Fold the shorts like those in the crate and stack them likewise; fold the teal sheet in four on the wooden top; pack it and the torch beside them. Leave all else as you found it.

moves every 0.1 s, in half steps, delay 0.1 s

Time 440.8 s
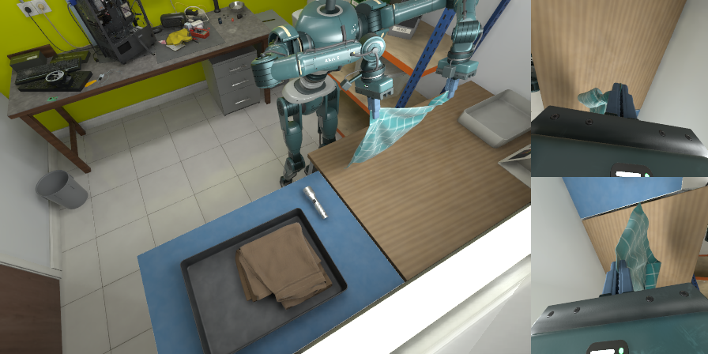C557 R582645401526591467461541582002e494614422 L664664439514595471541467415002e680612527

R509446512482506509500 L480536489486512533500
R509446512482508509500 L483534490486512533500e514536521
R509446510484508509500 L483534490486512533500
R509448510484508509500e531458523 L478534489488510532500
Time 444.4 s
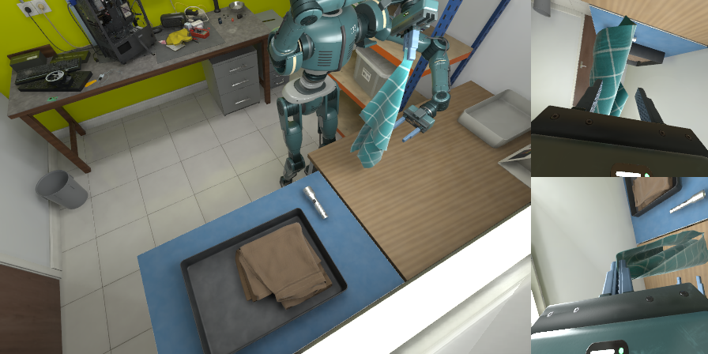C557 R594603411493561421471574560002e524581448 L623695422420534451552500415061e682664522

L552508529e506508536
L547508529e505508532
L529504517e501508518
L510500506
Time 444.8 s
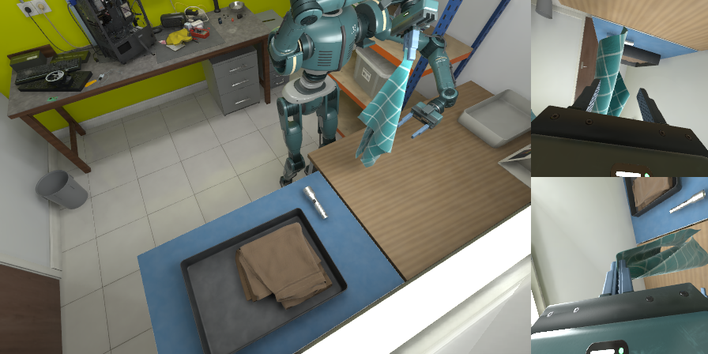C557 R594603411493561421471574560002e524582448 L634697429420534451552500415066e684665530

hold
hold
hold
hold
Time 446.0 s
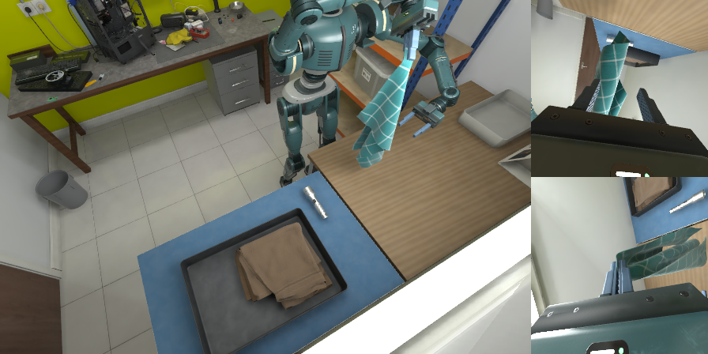C557 R594603411493561421471574560002e524581448 L636697430420534451552500415066e684666531

hold
hold
hold
hold
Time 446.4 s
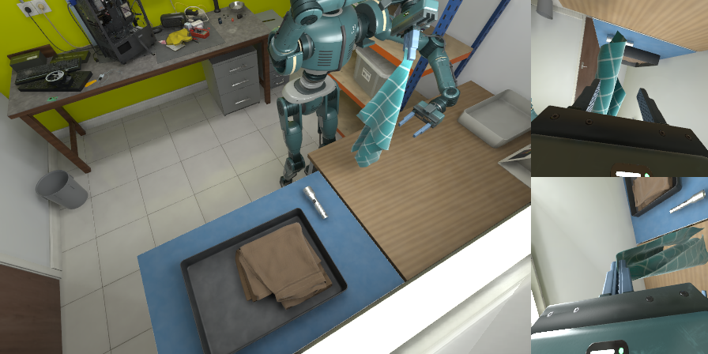C557 R594603411493561421471574560002e524581448 L636697430420534451552500415066e684666531

hold
hold
hold
hold
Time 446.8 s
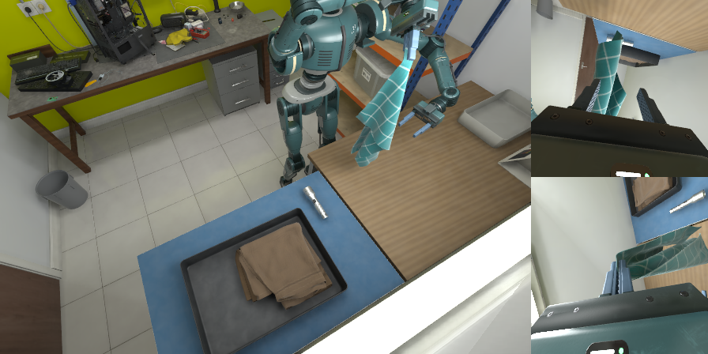C557 R594603411493561421471574560002e524581448 L635697430420534451552500415066e684666531

hold
hold
hold
hold
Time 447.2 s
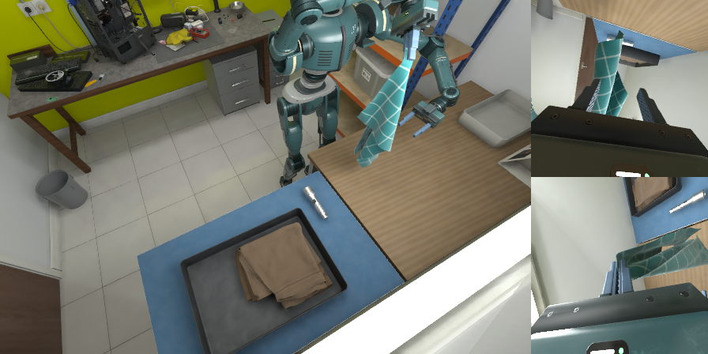C557 R594603411493561421471574560002e524581448 L636697430420534451552500415066e684666531

hold
hold
hold
hold
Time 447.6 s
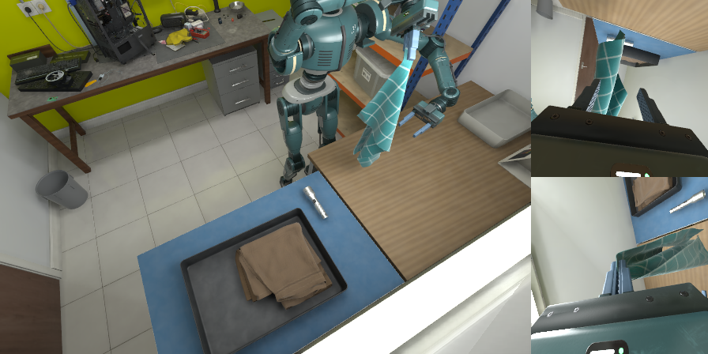C557 R594603411493561421471574560002e524581448 L636697430420534451552500415066e684666531

hold
hold
hold
hold
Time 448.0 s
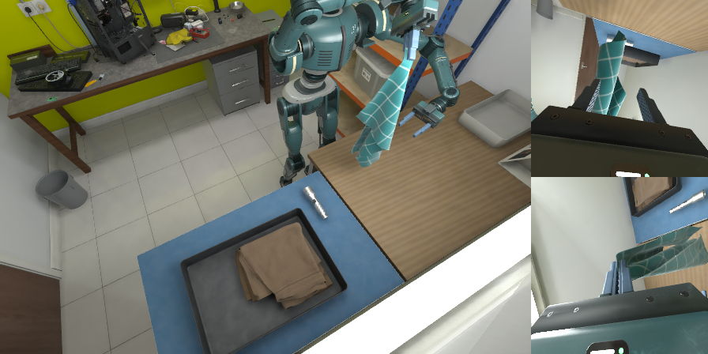C557 R594603411493561421471574560002e524581448 L636697430420534451552500415066e684666531

hold
hold
hold
hold
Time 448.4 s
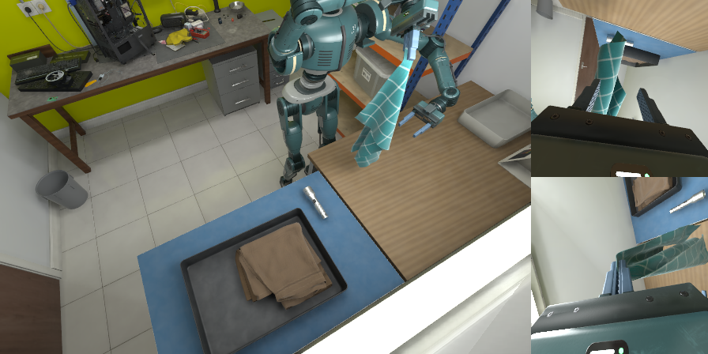C557 R594603411493561421471574560002e524581448 L636697430420534451552500415066e684666531

hold
hold
hold
hold
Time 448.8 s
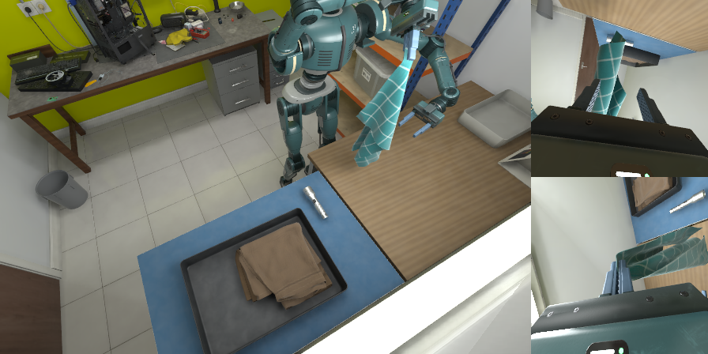C557 R594603411493561421471574560002e524581448 L636697430420534451552500415066e684666531

hold
hold
hold
hold
hold
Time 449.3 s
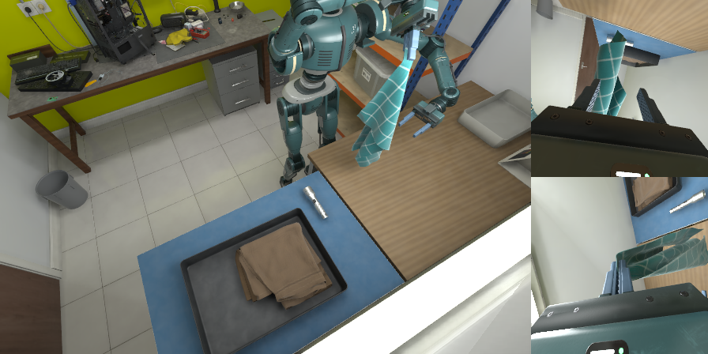C557 R594603411493561421471574560002e524581448 L636697430420534451552500415066e684666531

hold
hold
hold
hold
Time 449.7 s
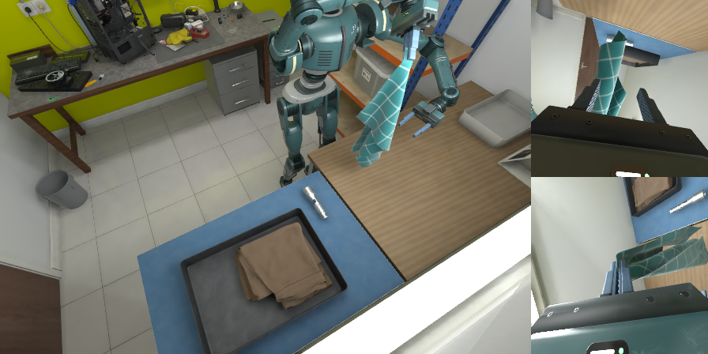C557 R594603411493561421471574560002e524581448 L636697430420534451552500415066e684666531

hold
hold
hold
hold
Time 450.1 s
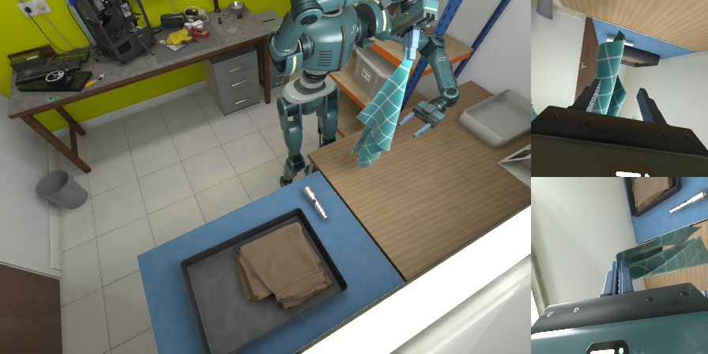C557 R594603411493561421471574560002e524581448 L636697430420534451552500415066e684666531

hold
hold
hold
hold
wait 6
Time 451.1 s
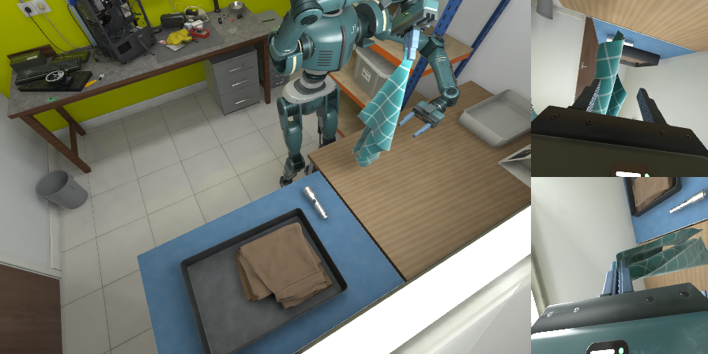C557 R594603411493561421471574560002e524581448 L636697430420534451552500415066e684666531

hold
hold
hold
hold
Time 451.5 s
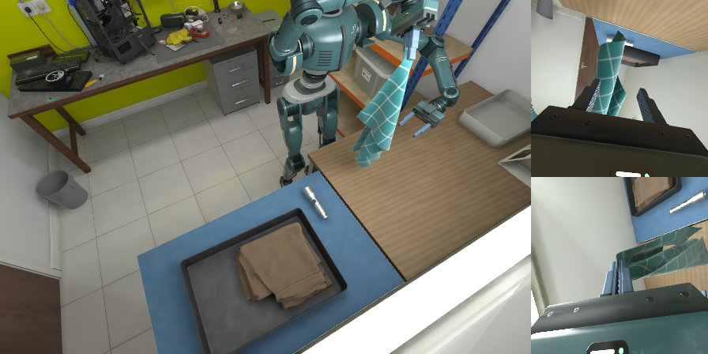C557 R594603411493561421471574560002e524581448 L636697430420534451552500415066e684666531

hold
hold
hold
R494506493499512496500e507496509 L484512502498488501500
R489512484498526492500e513492517 L468524505495476504497
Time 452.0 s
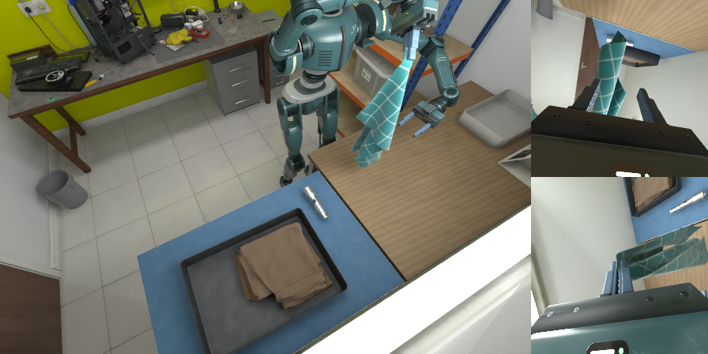C557 R594603411492561421471574560002e524581448 L635697429420534450553500415066e684666531

R489512482497530490500e519496516 L463528508494472508500
R488512485499530490500e518498512 L463526510494472508500e492532539
R487516483499530490500e519500509 L463526508493470506500
R487514483499532490500e521500509 L463528508493470506500
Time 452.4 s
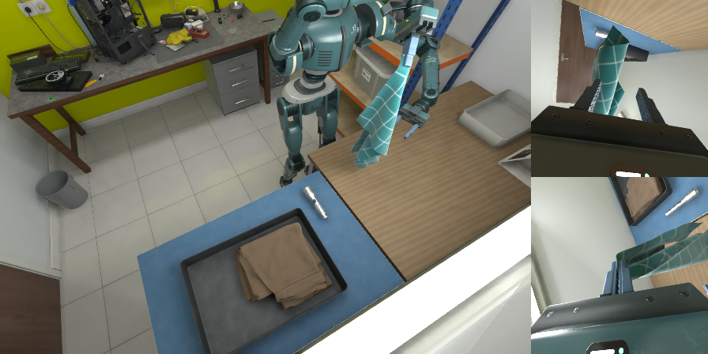C557 R591606407479562424491576564002e527581451 L627703431431528433569500428063e683670538

R488514485497530490500e522504504 L465528510494472508500
R489514484497530490500e520508499 L463526508494470508497
R491512484498526492500e520510499 L457518501493470504500
R492510486498522494500e518504505 L451510497492470502500
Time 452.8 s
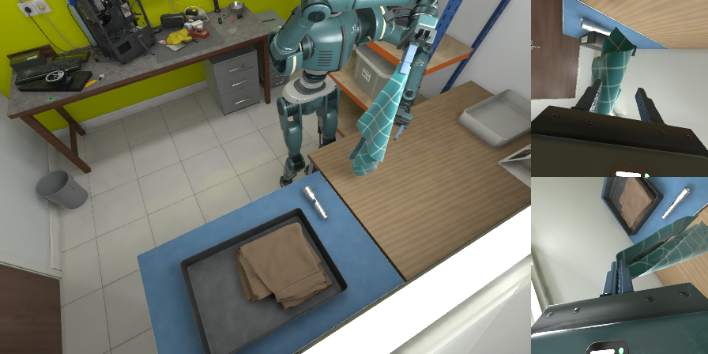C557 R589609404467562429510577563002e531581451 L619708433446521418584500445060e680677544

R492508486498520494500e518500512 L448508493492470502500e486526471
R492506488496520495500e517502508 L449506495492470502500
R492508488496520495500e516508500 L449506495492470502500
R492510488496520495500 L447508496492468502500
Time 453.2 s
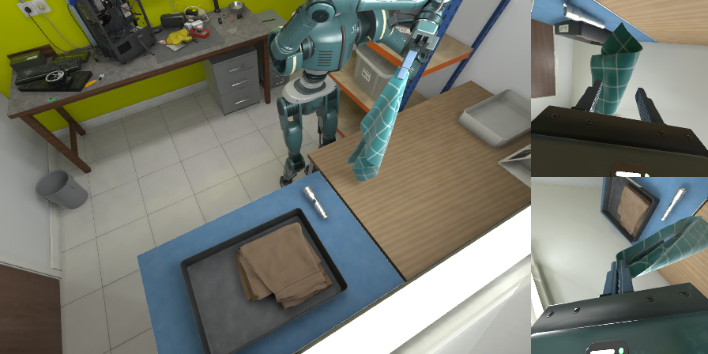C557 R587611401459563434523577559002e535582453 L608709432465515407593498464060e677684539

R492508486496520495500 L449508495492468502500
R492508488496520495500 L449506495494470502500e428574480
R492508488496520495500 L449508497494470502500
R492508488496520495500 L449508497492468502500
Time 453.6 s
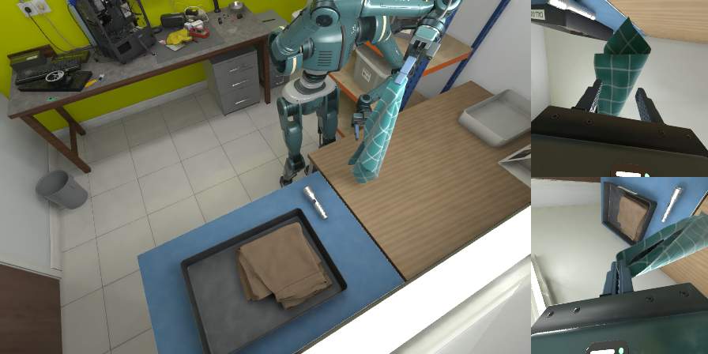C557 R586613398452563439534577553002e539585451 L596710431487510401599499486060e664698533

R492508486496520495500 L449508497492468502500
R494508487498518494500 L454508498494472502500
R496506493499512496500 L469504500496482501500
hold
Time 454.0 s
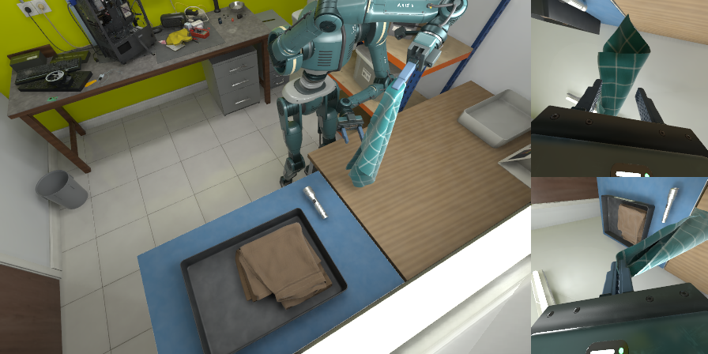C557 R584615395447564445544576547002e542588450 L586712431508504400600500508060e645711529

L500502500
hold
hold
hold
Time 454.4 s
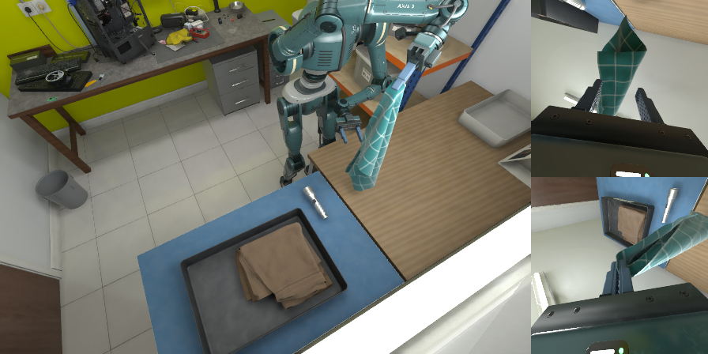C557 R584615395447564445545577546002e542588449 L586712431509504401600500509060e642712529

hold
hold
hold
hold
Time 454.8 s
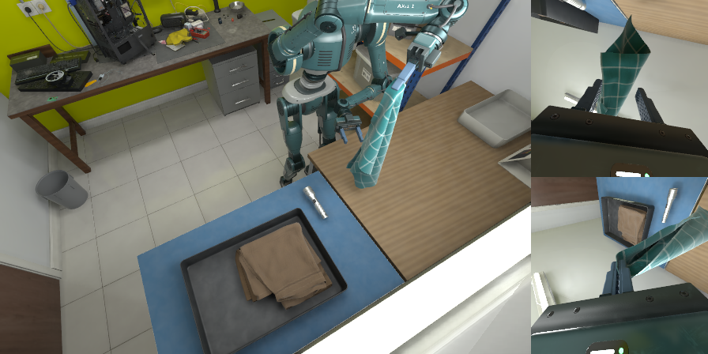C557 R584615395447564445545577546002e542588449 L586712431509504401600500509060e642712529

hold
hold
hold
hold
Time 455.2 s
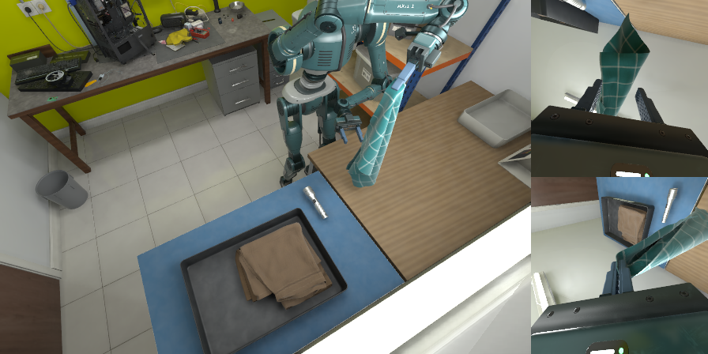C557 R584615395447564445545577546002e542588449 L586712431509504400600500509060e642712529

hold
hold
hold
hold
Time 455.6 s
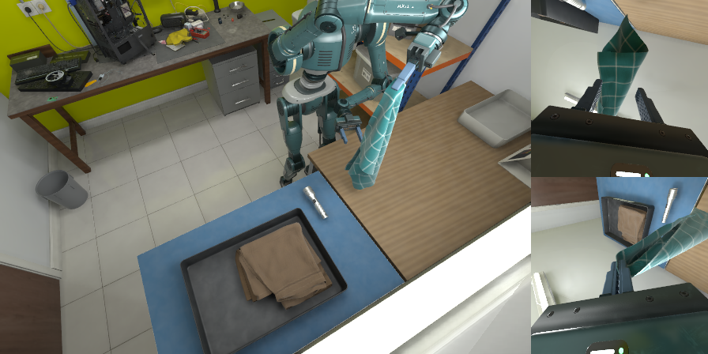C557 R584615395447564445545577546002e542588449 L586712431509504400600500509060e642712529

hold
hold
hold
hold
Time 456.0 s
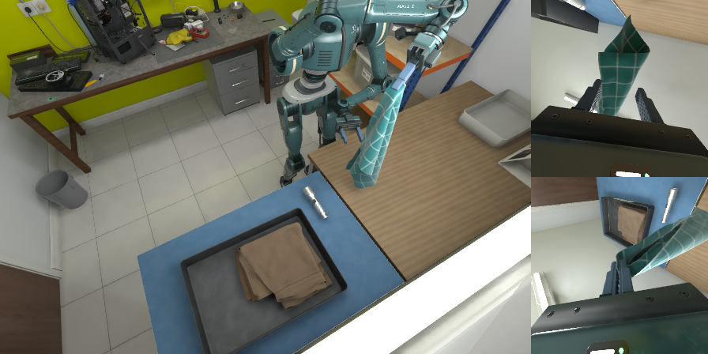C557 R584615395447564445545577546002e542588449 L586712431509504400600500509060e642712529

hold
hold
hold
hold
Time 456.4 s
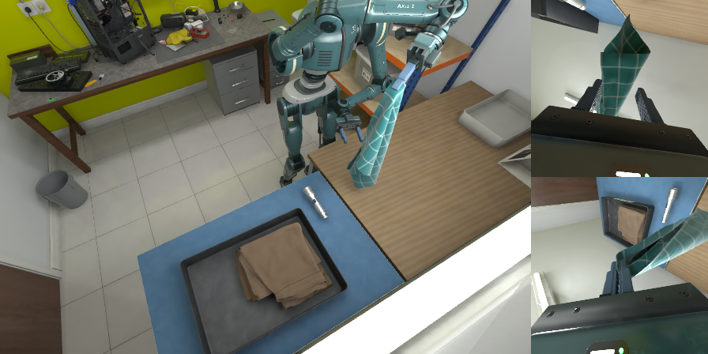C557 R584615395447564445545577546002e542588449 L586712431509504400600500509060e642712529

hold
hold
hold
hold
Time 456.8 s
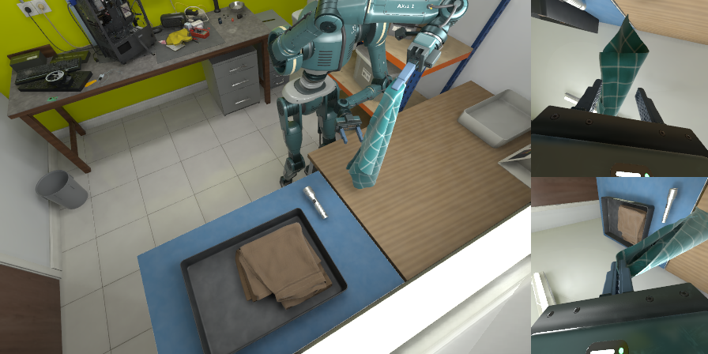C557 R584615395447564445545577546002e542588449 L586712431509504400600500509060e642712529

hold
hold
hold
R504498507500504500500 L490504494500488500500
R506496515499506498500 L482508486500474500500
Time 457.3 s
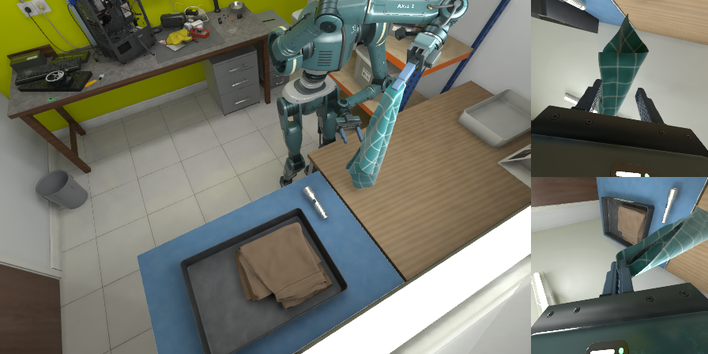C557 R584615395446564445545577546002e542588449 L586712431510504401599500510060e642712529

R507496519501506498500 L477510484500468500500
R505496517 L480510487500470500500
R505498509500502500500 L488506493500480500500e459502472
R503498503500502500500 Le501490466
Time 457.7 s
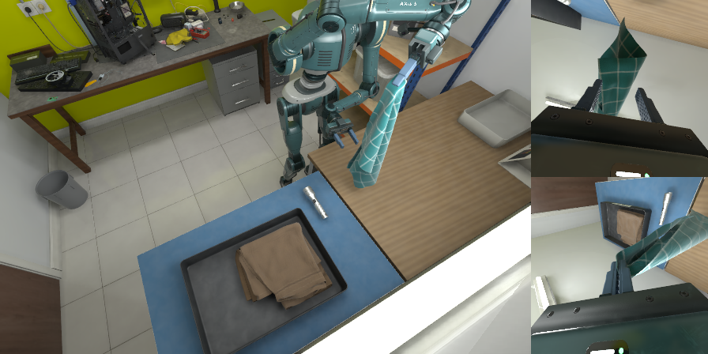C557 R585614399445565448547576545002e544589451 L581714428531504405595500531060e626716524

L499500498500498500497e518486466
R502500506500502500500e505496511 L492504494500490500500e482498478
R503498512499504498500e509494518 L483508490500478500500e439506483
R503496512e508496514 L484506494502480499500e452498476
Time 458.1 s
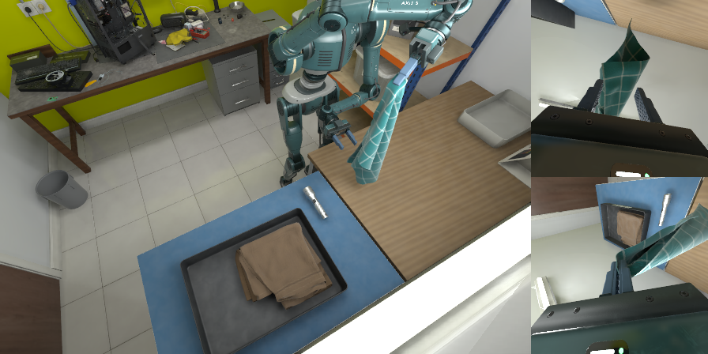C557 R586614400444565449548576544002e545589452 L580714427537503407593500537057e625715518

L493502498e494486464
Le521478457
Le525476456
R501498504502502499500 L495502497500494500500e503480460
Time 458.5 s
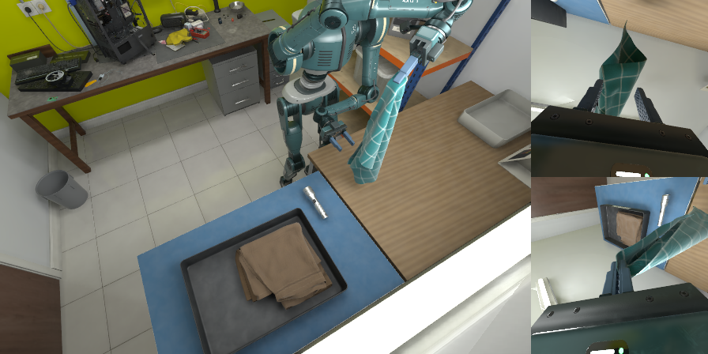C557 R586613401444566449549576544002e546588453 L578715426543504410590499543057e621713511

R503498512502504499500e511500511 L485506492500482500500e459490470
R506498513501504498500e512498515 L481506491501478502500e444494476
Re507498511 Le471488477
L498500499e501484473
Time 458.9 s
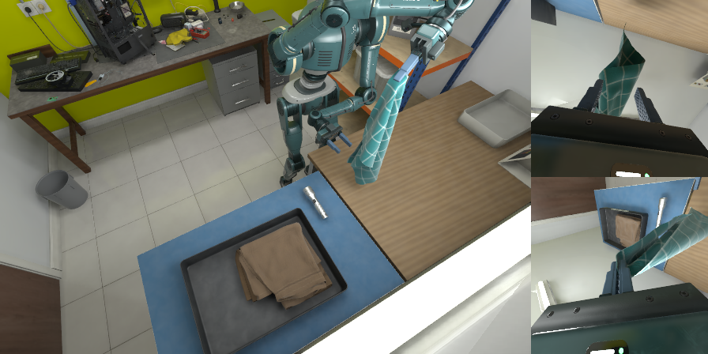C557 R587613403444567451550575544002e548588455 L576716425553504415585500553057e615710504

R501500502500502500500 L497502497500494500500e495482474
R503498510500504500500e509498512 L488506493500482500500e455488479
R504496514500504500500e513498517 L481506493500478500500
L489504497500486500500
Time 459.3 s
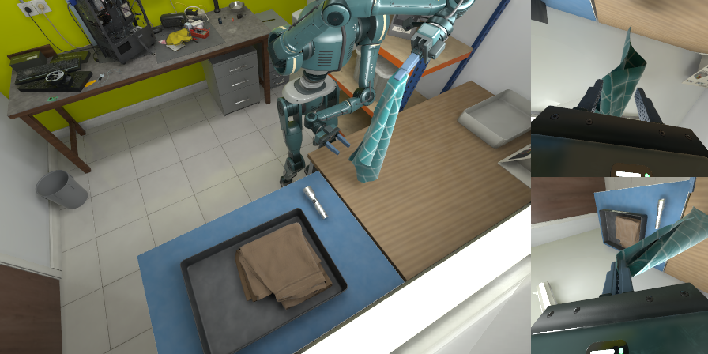C557 R587613404443567452551575543002e549588457 L574717424560503420580500560057e611707499

L498502499
hold
hold
hold
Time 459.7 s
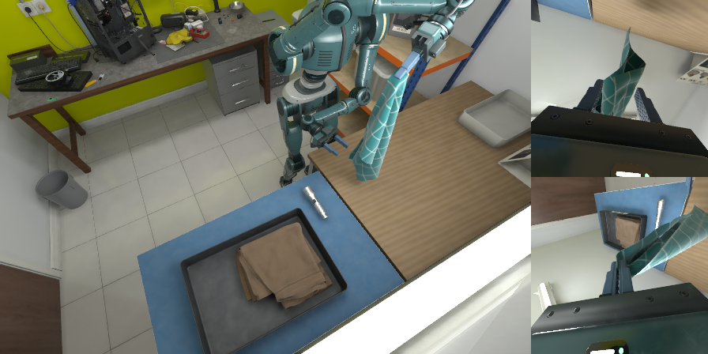C557 R588613405443567452551575543002e550587458 L573717423563503423577500563057e606706498

hold
hold
hold
hold
